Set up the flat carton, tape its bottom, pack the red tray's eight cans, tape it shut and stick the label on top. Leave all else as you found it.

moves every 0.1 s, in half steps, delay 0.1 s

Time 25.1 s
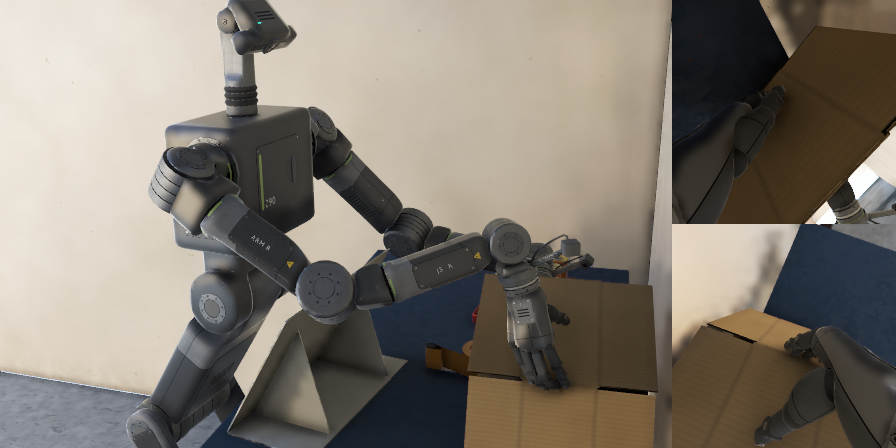C517 R591654554557571541478561424096t515488623i521606624m504605625r488607621l472605602e492623553 L597656597470463412483411543030t555396574i526358598m504346601r482355597l460380589e536643687

Rr494490503 Li499500500
Rm500499500 Li500499500m502518517
Lm501518517
hold
Rm499500500 Li500499499m501518517
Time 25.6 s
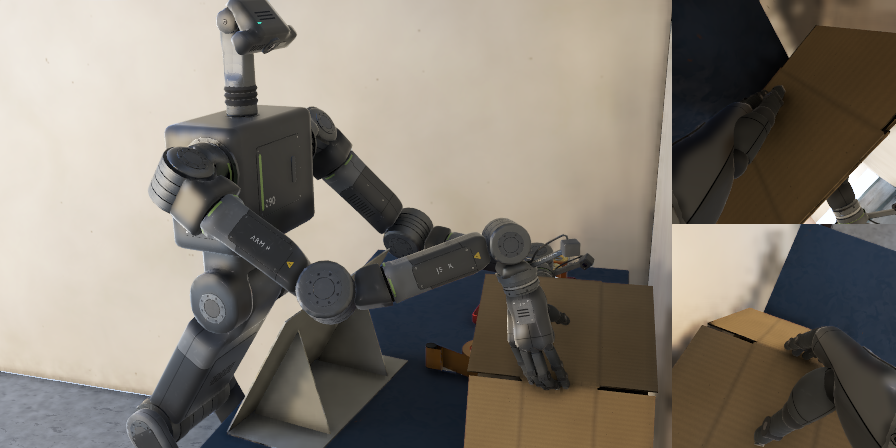C517 R591654554557571541478561424096t515488623i521606624m504606625r488607621l472605602e492624553 L597656597470463412483411543031t555396574i527356597m505345601r482355597l460380588e536643687

Rr494489503 Li500499498
hold
hold
Rr494489504 Li500500499
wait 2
Rm501500500 Lm500518516
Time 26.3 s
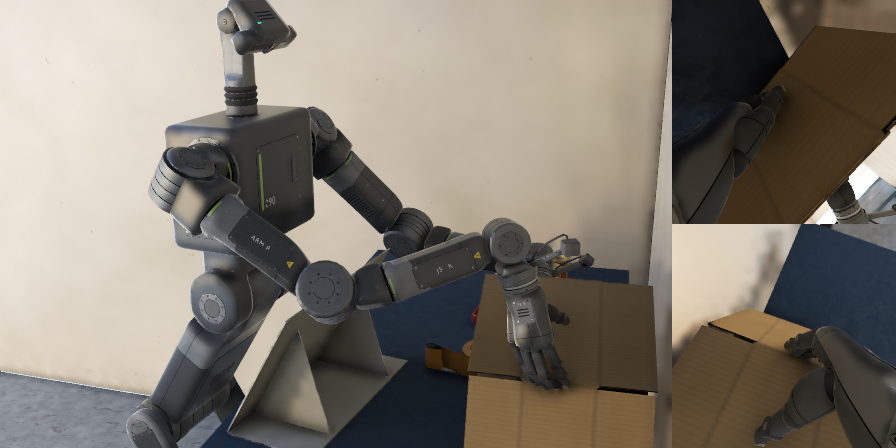C517 R591654554557571541478561424096t515488623i521606624m503606625r487608622l472605602e492623553 L597656597470464412483411542030t555396574i526358598m505346601r482355597l460379588e536643687

Li501498497
Lm500518516
Lm501519516
R500514513r494488503 L491490487i501498496l500498497
R501518520505500497500 L494512492i501498496
R504522525502502499500 L495538498i501497494
R504524529498502501500r495489502 L496556500
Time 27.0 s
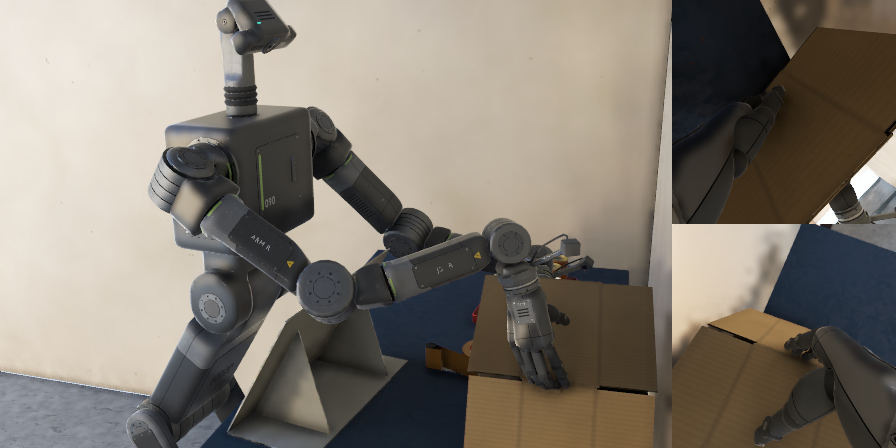C517 R591655554557572540478560423096t515488623i521606624m504606625r486606622l472605602e492623553 L597658598470464412483411542028t555396574i527358599m505348603r482355597l461380588e536643687

R505520527496502500500 L496558500492502502500i500498497
R502516521496500500500r497492502 L496554500m499515513
R502510517496502500500 L495548498496502500500m499512510
R500504509494502501500r498493502 L493540495497502499500m499510509
